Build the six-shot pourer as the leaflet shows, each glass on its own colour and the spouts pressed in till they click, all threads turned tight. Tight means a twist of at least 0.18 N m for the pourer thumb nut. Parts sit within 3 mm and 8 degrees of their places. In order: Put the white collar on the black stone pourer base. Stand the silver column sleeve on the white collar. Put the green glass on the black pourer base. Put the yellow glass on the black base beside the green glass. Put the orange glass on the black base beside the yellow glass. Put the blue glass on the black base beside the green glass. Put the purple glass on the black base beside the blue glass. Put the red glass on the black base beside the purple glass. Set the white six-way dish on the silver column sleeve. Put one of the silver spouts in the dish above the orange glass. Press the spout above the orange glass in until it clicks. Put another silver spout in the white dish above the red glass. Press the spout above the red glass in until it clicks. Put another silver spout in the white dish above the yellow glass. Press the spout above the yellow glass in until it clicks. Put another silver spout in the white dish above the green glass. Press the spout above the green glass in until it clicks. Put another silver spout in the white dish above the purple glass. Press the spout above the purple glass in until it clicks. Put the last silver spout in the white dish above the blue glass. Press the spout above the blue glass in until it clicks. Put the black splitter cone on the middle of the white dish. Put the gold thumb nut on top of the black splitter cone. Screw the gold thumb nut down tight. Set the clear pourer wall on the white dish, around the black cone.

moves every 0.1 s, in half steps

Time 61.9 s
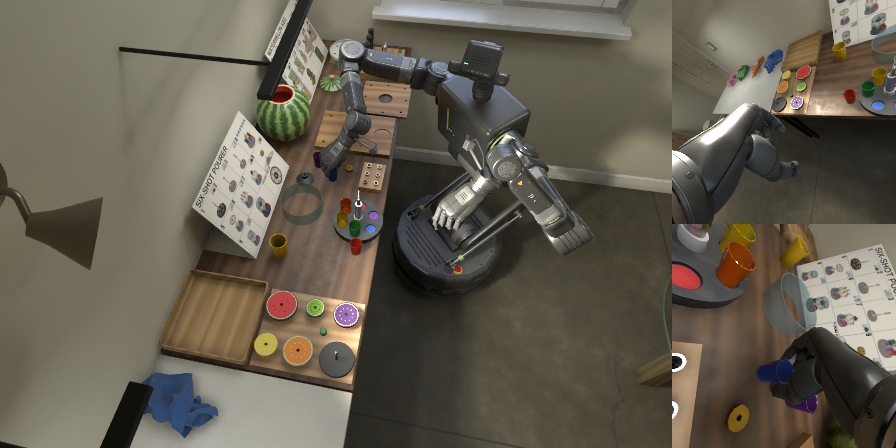C556 R482814519483597518428500430021t515519624i515566626m507544572r490541564l479539557e503755606 L564746415500600500589500545033t515487625i515420626m506457574r490459566l478461559e642748406

Rt501516497i502485496m500500497r500500497
R503488500m500500497r500500497l501501498
R507468498m500500497l501501498
R525454484500496500500m500500497r500500497l500500498
R552452461500492500500t502516497m500500497l500500498e496468462
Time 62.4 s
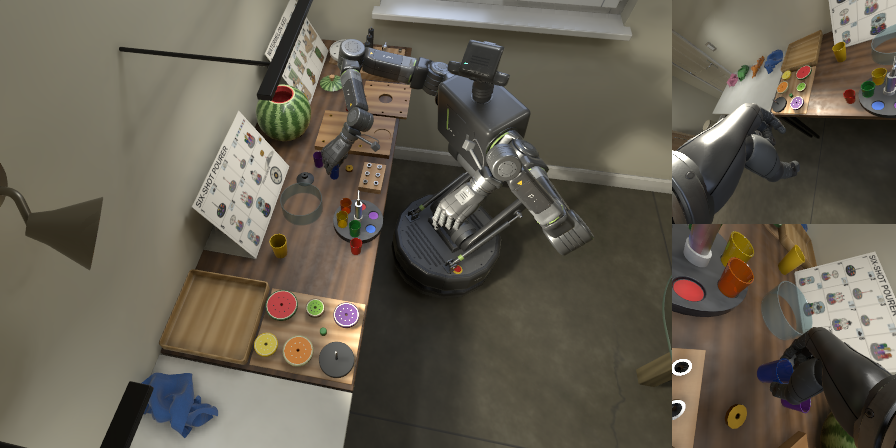C556 R486808517483597518430500429021t514519624i516566626m507544567r490540560l479540554e503753605 L564746415500600500589500545033t515487625i515420626m506457574r490459566l478461559e642748406

R577456441500488500500e494462438
R594456428500486500500m500500497r500501497l500501498
R600456420498486499500
R599460415498484499500
R591466406500484500500m500501499r500501499l500501499e509470392
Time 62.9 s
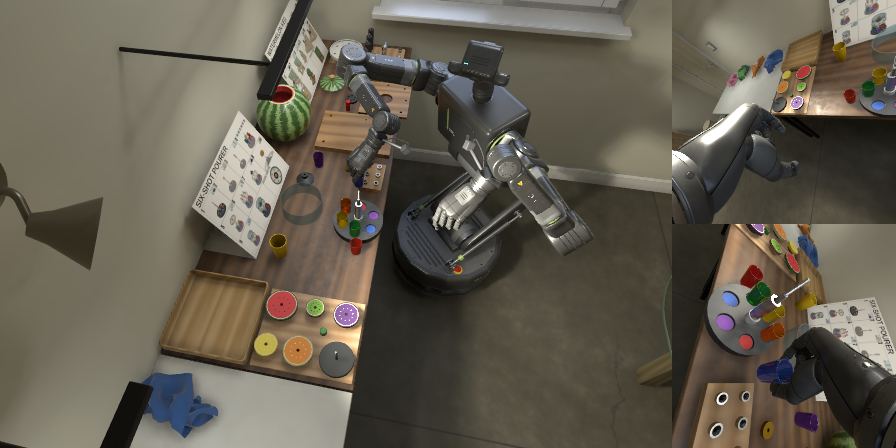C556 R507798499481597515438500422021t515519624i516567626m507544564r490541557l478541552e502745585 L564746415500600500589500545033t515487625i515420626m506457574r490459566l478461559e642748406

R584476398500482500500e519474382
R579484392498482499500e524484385
R574492385498480499500r500501499e530494387
R547502388498482499500
R504514395497484500500
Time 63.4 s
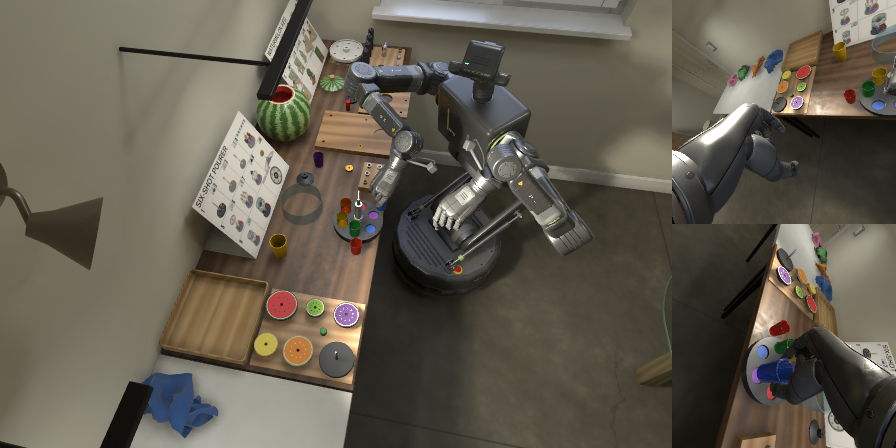C556 R525796468479597512452501412021t515519624i516567626m507545563r490543556l478542551e509741556 L564746415500600500589500545033t515487625i515420626m506457574r490459566l478461559e642748406

R467524418497488500500
R449530449
R455532473
R474534491499498502500
R493528500
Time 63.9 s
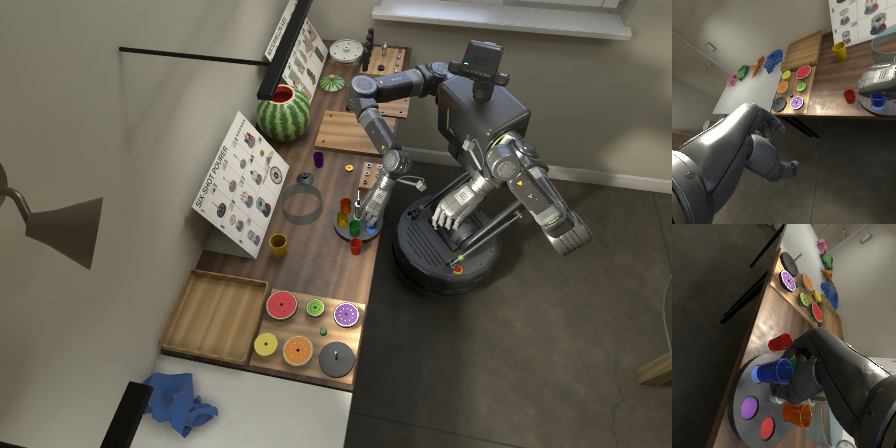C556 R516804457478597511456500410021t515519624i516567626m507545563r490543556l478542551e510749549 L564746415500600500589500545033t515487625i515420626m506457574r490459566l478461559e642748406

hold
hold
hold
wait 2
R498500503
R496502505
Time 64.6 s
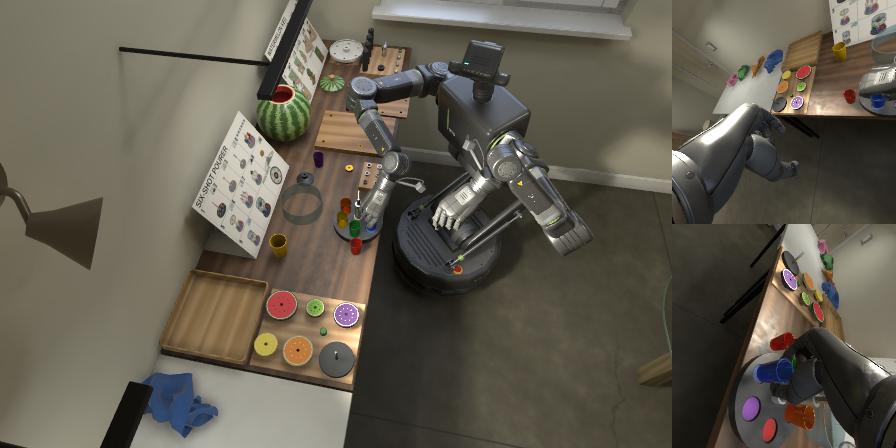C556 R516806457478597511456500410021t515519624i516567626m507545563r490543556l478542551e510750549 L564746415500600500589500545033t515487625i515420626m506457574r490459566l478461559e642748406

R496508505
R499512504e500500500
R500516503
R502512501t503516497
R502508501
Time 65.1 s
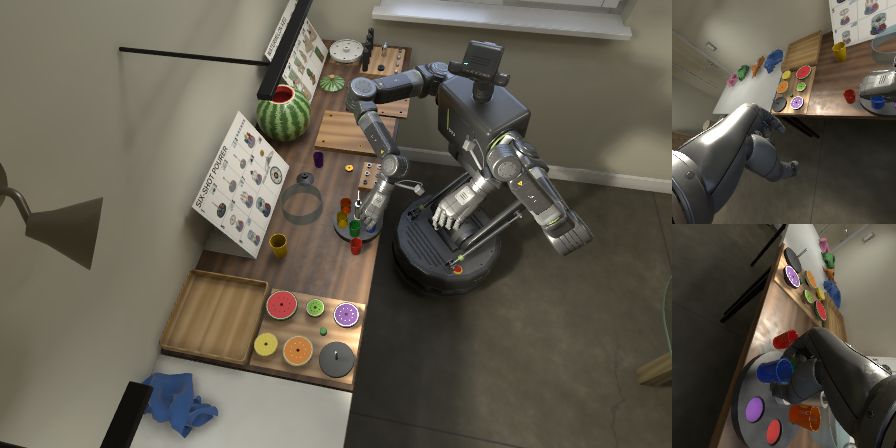C556 R516809457478597511456500410021t515519624i516567626m507545563r490543556l478542551e510751549 L564746415500600500589500545033t515487625i515420626m506457574r490459566l478461559e642748406

hold
hold
hold
R500496503t501508499i501492498
Rt499500500i500499500
R500494503t500499500i500501500
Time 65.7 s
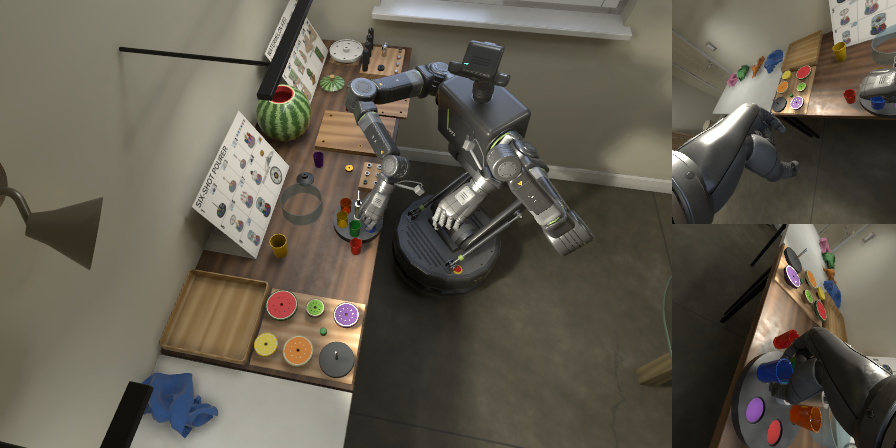C556 R516809457478597511456500410023t516518625i515567626m507545563r490543556l478542551e510751549 L564746415500600500589500545033t515487625i515420626m506457574r490459566l478461559e642748406

R500490503t500499500i500502500
R502476504t500498500i500502500
R506458505t500497500i500502500
R519440512t500493500i500511500m500499504r500500503l501498502
R535428524t500489500i500516500m500498507r500499504l501497503
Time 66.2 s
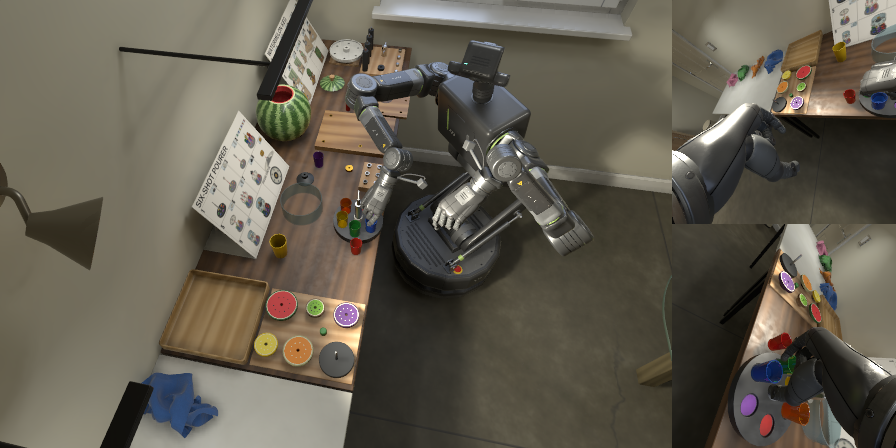C556 R517802458478597511456500410029t516514625i515572626m507544564r490543557l478541551e510748550 L564746415500600500589500545033t515487625i515420626m506457574r490459566l478461559e642748406

R546416545t500492500m500498507r500497504l500498505e504446525
R543412565t500497500m500500506r500498505e499444542
R511432591t500501500m499501504r500500504l500500503e485458574
R473464612501498498500m499501503r500500504e469486607
R443486622t499501500l501500502e466504628
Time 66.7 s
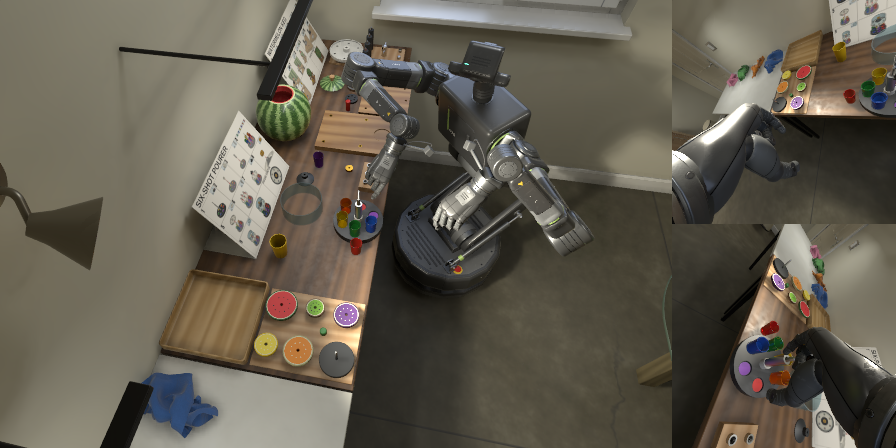C556 R521785479478597510457499410041t516508625i515586626m506544573r490540564l478539557e507737565 L564746415500600500589500545033t515487625i515420626m506457574r490459566l478461559e642748406

R433498622501498498500m500500501r500500502e473514635
R429506617l500500502
R425512613
R420518610500498500500l500500501
R416524605e513540625
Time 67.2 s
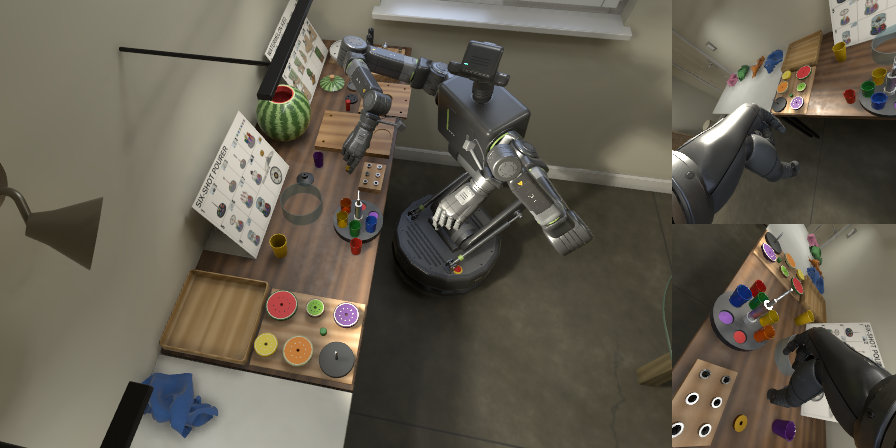C556 R501788507478597509459499409041t515508625i515586626m506543574r490541566l479539559e503744599 L564746415500600500589500545033t515487625i515420626m506457574r490459566l478461559e642749406

R411534601e522540614
R409538594
R407544590501498498500
R408544586
R417540577
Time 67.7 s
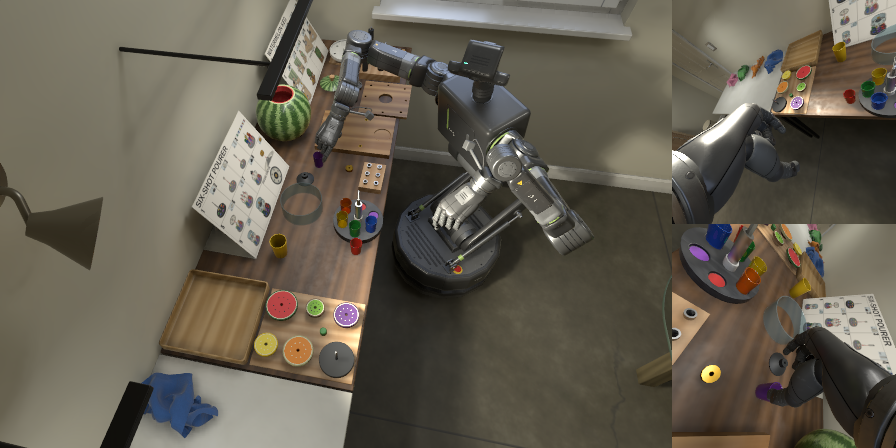C556 R478798530479597509460500408041t515508625i515586626m506543574r490541566l479539559e510755624 L564746415500600500589500545033t515487625i515420626m506457574r490459566l478461559e642748406

R431534565
R456534542e516512529
R480534520
R495520506500500503500
hold
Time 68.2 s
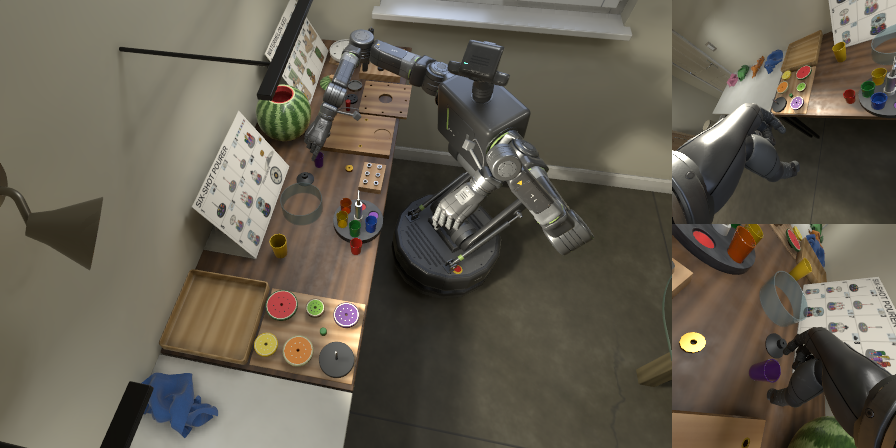C556 R470806537478597509460500408041t515508625i515586626m506543574r490541566l479539559e513759630 L564746415500600500589500545033t515487625i515420626m506457574r490459566l478461559e642748406

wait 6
R503498500
hold
hold
hold
R500506500t500504500i499497500
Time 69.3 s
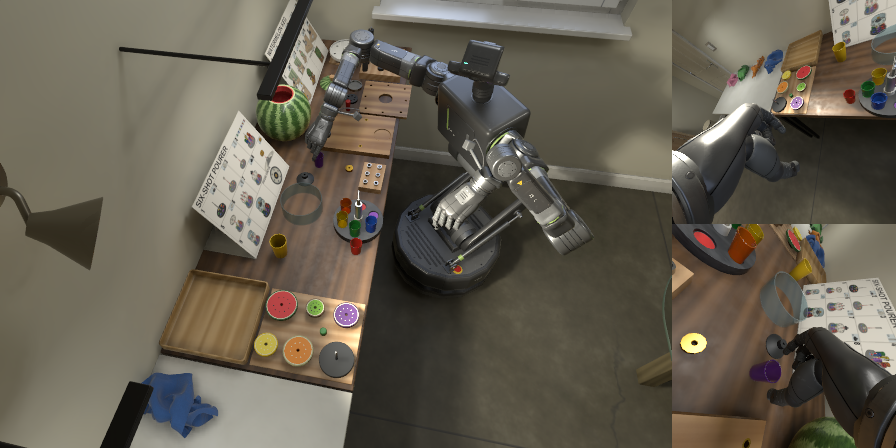C556 R470806537478597510460500409041t515508625i515586626m506543574r490541566l479539559e513759630 L564746415500600500589500545033t515487625i515420626m506457574r490459566l478461559e642748406

R498516499500498500500
R498526499i500497500
R500530500t500503500i500497500
R503526500t500503500i500496500
R503518500t500503500i500496500
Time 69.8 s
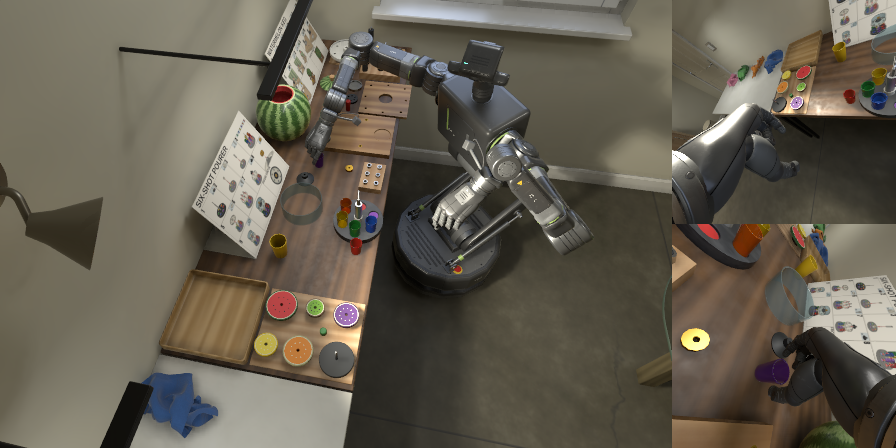C556 R470812537478597509460500408034t515513625i515581626m506543574r490541566l479539559e513761629 L564746415500600500589500545033t515487625i515420626m506457574r490459566l478461559e642748406

R502508501t500504500i500495500
Rt500504500i500494500
Rt500504500i500494500
Rt500504500i500493500
Rt500504500i500493500
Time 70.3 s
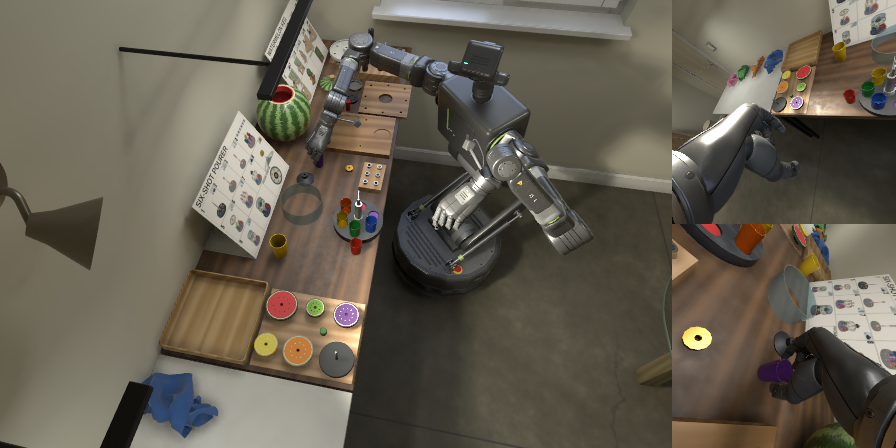C556 R470814537478597509460500408024t515518625i515573626m506543574r490541566l479539559e512762629 L564746415500600500589500545033t515487625i515420626m506457574r490459566l478461559e642748406

Rt500504500i500493500
Rt500501500i500497500
Rt501505499i501493498
Rt501511498i502488497m500500497r500500497l500500498
Rt501516497i502484496l501500497
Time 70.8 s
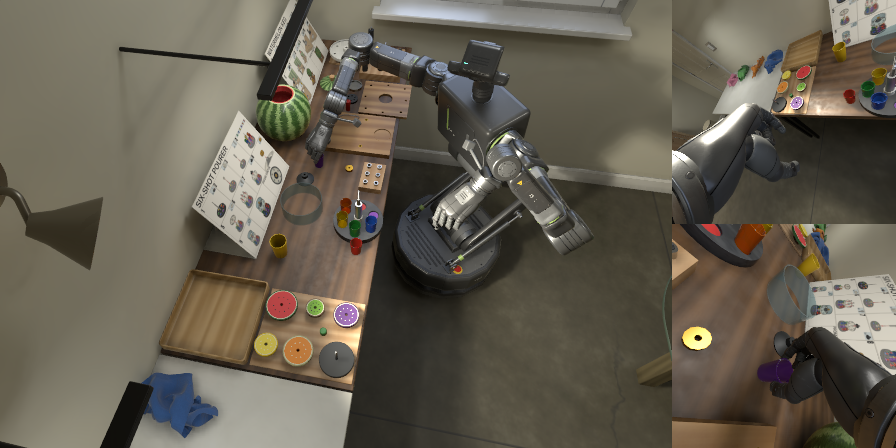C556 R470814537478597509460500408021t515520625i516568626m506543573r490541565l479539559e513762629 L564746415500600500589500545033t515487625i515420626m506457574r490459566l478461559e642748406

Ri501486496m500500497
R503486500t501517497i501485496m500500497r500500497l501501497
R508468496500498500500m500500497
R526456485500490500500m500500497r500500497l500500498
R557456468500480500500t501516497m500500497r499500497l500500498
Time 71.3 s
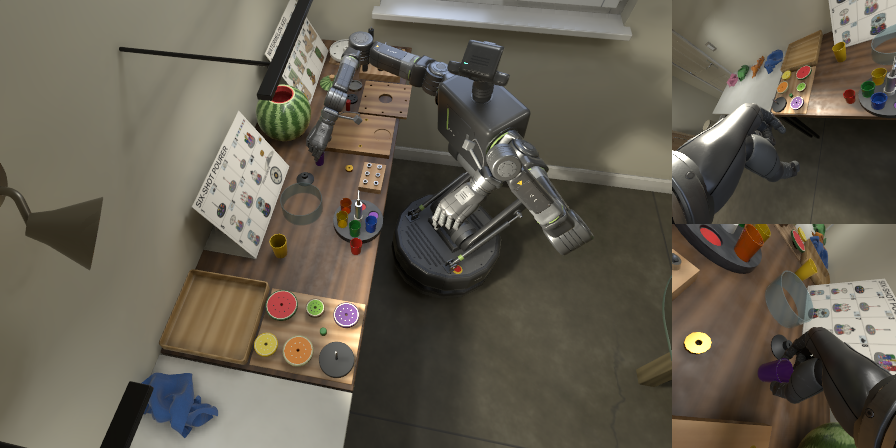C556 R472809535478597509463500407020t515520625i515567625m506544568r491541561l479540555e512760629 L564746415500600500589500545033t515487625i515420626m506457574r490459566l478461559e642748406

R586460449500468500500e490480483
R604460438500462500500m500500497r500501497l500501498e486476472
R607460431500458500500
R606462422500456500500
R599472415500456500500m500501498r499501499l500501499
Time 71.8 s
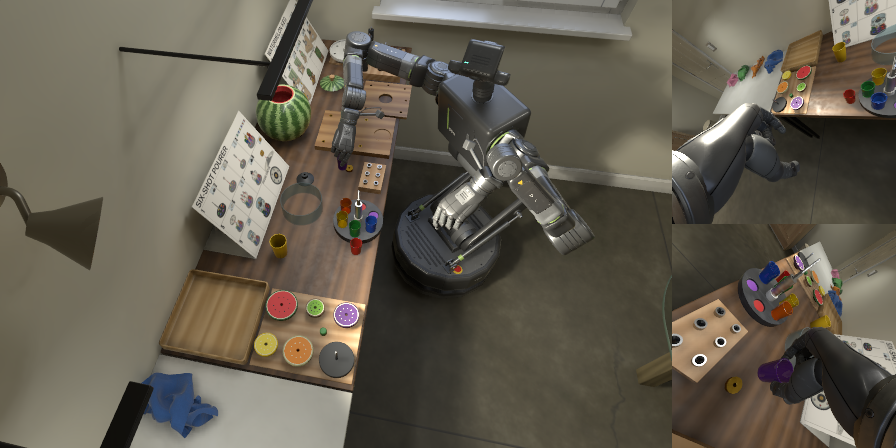C556 R493800521476597502491500400020t515520625i515567625m506544565r490541557l479541552e508755621 L564746415500600500589500545033t515487625i515420626m506457574r490459566l478461559e642748406

R589480402500456500500e466482409
R576490392498454499500e469482392
R564500383498456499500r500501499
R552506381498458499500
R545510381500460500500
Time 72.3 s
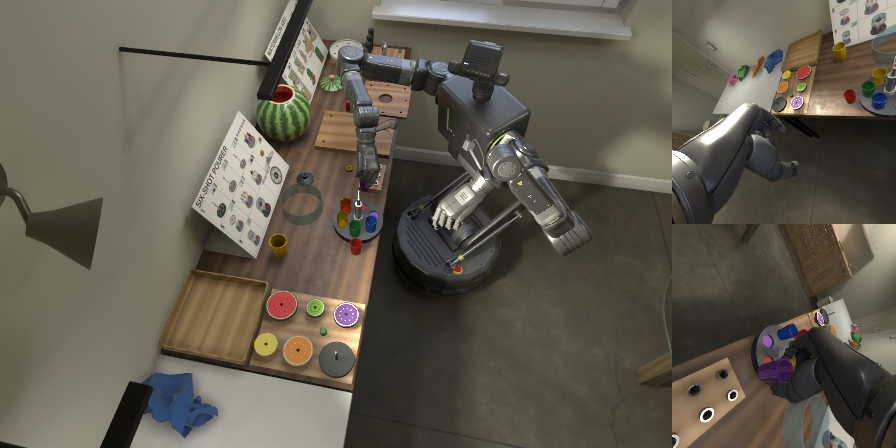C556 R513797494477597493529500404020t515520625i515567625m506545563r490542556l478541551e501753593 L564746415500600500589500545033t515487625i515420626m506457574r490459566l478461559e642748406

R537512395500464500500
R528514416497472500500
R519520449497482500500e504518445
R508528476497490500500e502516474
R502526497
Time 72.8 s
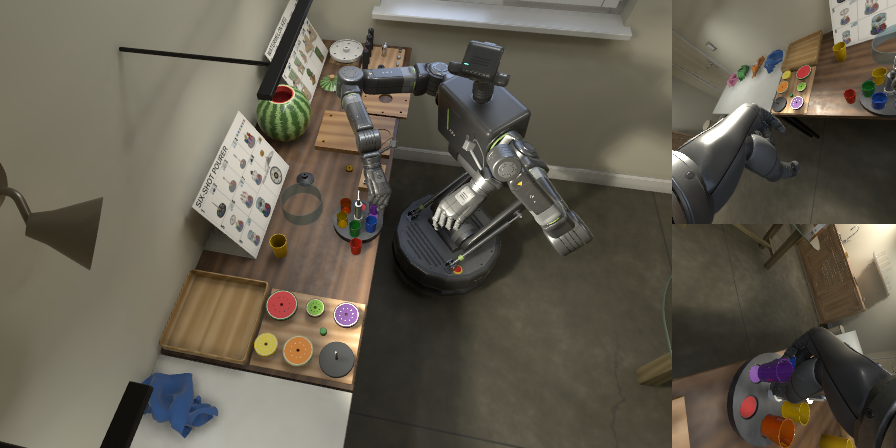C556 R520802472479597488552501415020t515520625i515567625m506545563r490543556l478541551e501758573 L564746415500600500589500545033t515487625i515420626m506457574r490459566l478461559e642748406

hold
R500502503
hold
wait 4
R499498504
hold
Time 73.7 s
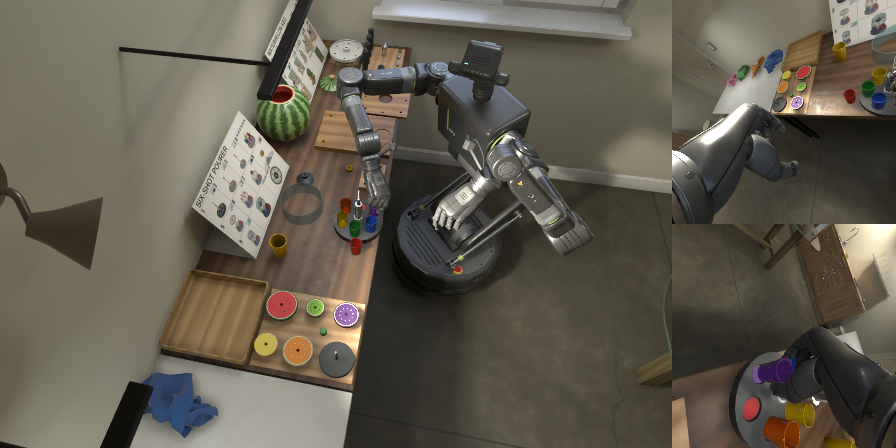C556 R520805472479597487553500415020t515520625i515567625m506545563r490543556l478541551e501759573 L564746415500600500589500545033t515487625i515420626m506457574r490459566l478461559e642748406

hold
hold
R502498504502500501500
R502500504503500500500
R502508504503500500500
R500514503
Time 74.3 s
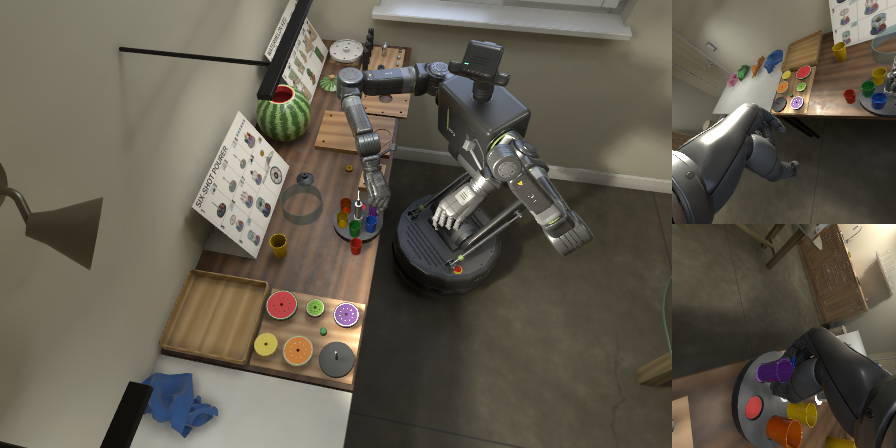C556 R520806472479597489553502415020t515520625i515567625m506545563r490543556l478541551e501759573 L564746415500600500589500545033t515487625i515420626m506457574r490459566l478461559e642748406

R500516503
R500514503
R502508501
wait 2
R500498503
hold
Rt500508499i501493499
